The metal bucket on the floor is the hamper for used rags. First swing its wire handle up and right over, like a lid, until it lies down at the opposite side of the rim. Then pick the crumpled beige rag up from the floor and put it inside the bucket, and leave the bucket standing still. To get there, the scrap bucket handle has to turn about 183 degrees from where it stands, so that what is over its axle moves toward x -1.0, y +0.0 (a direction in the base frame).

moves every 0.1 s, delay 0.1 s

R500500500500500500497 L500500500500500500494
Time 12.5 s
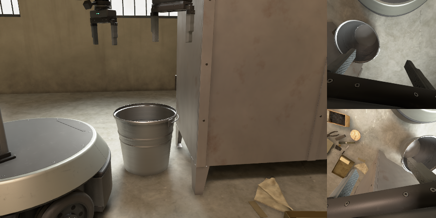C517 R506504434500600500422500562110e447455387 L440509506500600500422500562110e365454486

R505504496499495499500 L505504504500501499500
R513510490497488497500 L512511510499504496500
R514511489497487497500 L514511511499504496500
L508506506
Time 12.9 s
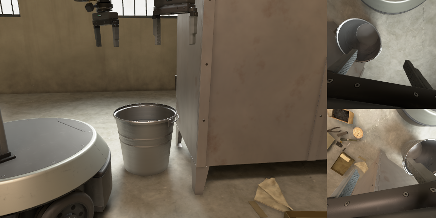C517 R510507431503600497415504552107e447455387 L444512509504600499424503565104e367453487

R501501499500498499500
R506504496499494498496 L505505505500502498489
R519513488496483495500 L517514515500506494500e512496511
R532520481494472493494 L530521526499510490476e522492519
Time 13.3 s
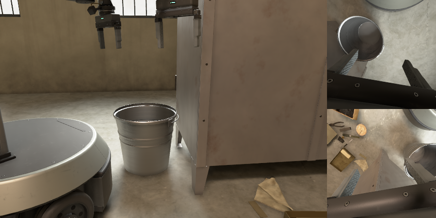C517 R511509429505600496411506546103e447455387 L446513511506600499426505567094e368453487

R539521479492465491500 L539521534498514487500e528487530
R542518481492462490495 L542515538497516484478e531484535
R544514484491460489500 L541504541497518482500e530480540
R545510488492460490495 L538489540497519481478
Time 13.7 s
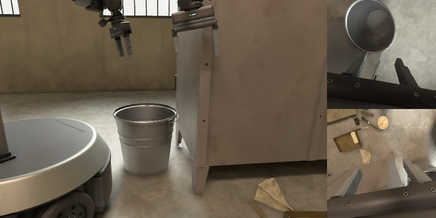C517 R527517421520598492402520498092e450455386 L461521524523597493442519579057e379448498

R546506492492460490500 L533473539498520480500
R546502496492461490495 L525463534498519481496
R545498499492461489500 L517459527498516484500
R546495502492460489495 L511461520498513488500
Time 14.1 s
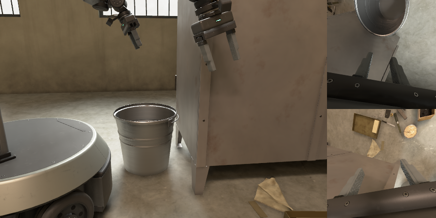C517 R545519419537593496422529445082e459453381 L473510539544588481472533590040e387440513

R545492505492460490500e537487483 L506467513498510491500
R546489508492461490496e540485485 L503477509498507494500
R545485511492461490500e542482487 L501489505499503497500
R545482513492461490497e546478490
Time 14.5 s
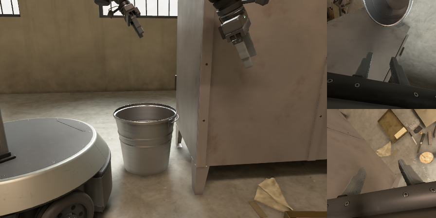C517 R564516421548587509467528410073e474448374 L475498544551582473488537592040e390435521

R545480516492461490500e548475494 L500500499
R545478518492461490500e550472499
R545475520492461490500e551470505
R542474520492463491500e549469511
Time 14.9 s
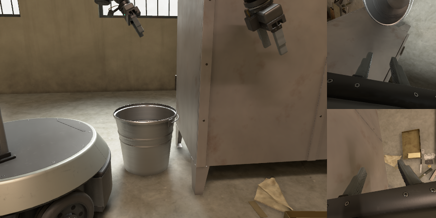C517 R584507429550582529530515406070e498435372 L475498544551582474488537592040e390434521

R538474520493466492500e546469517
R532477518494471493500
R526480515495476494500
R518486510496483496500
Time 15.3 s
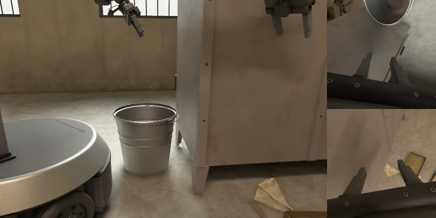C517 R598498436543580541567502426070e515423379 L475498544551582474487537592040e390434521

R509492505
R502498502
R499500500500500500500
R500500500
hold
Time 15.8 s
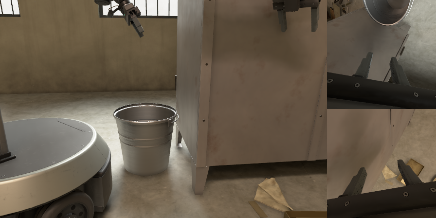C517 R600496437541580543572500431070e518421381 L475498544551582473487537592040e390434521

hold
hold
R499502500 L500502500
R499506500e499507500 L500506500e500505501
R500511500e499512500 L500510500e500511500
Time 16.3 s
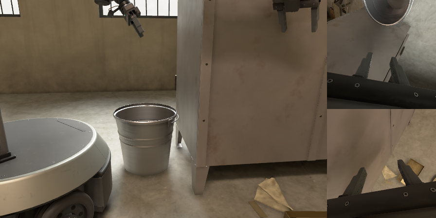C517 R600497437541580543572500431070e517421382 L475499544551582474487537592040e390435522

R500515500e500517499 L500515500e500517500
R501518500e500519499 L500519500e500520500
R500523500e500522500 L500523500e500522500
R500527500e500524503 L500527500e500523501
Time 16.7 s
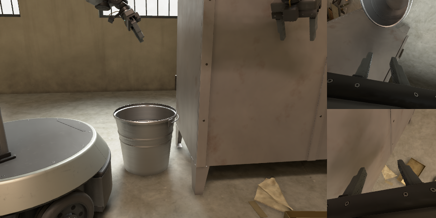C517 R600504437541580543572500431070e518429382 L475507544551582474487537592040e390442522

R500527500e500524503 L500527500e500522501
R500526500e500524502 L499527501e500523501
R500523500e500523500 L500523500e500523500
R500522500e500523500 L500522500e500523500
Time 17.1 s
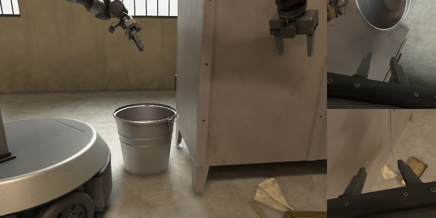C517 R600514437541580543572500431070e518436383 L475516544551582473488538592040e390449522

R500522500e500523500 L500522500e500523500
R500523500e500523500 L499524500e500523500
R500522500e500522499 L500522500e500523499
R500522500e500522500 L500522500e500523500
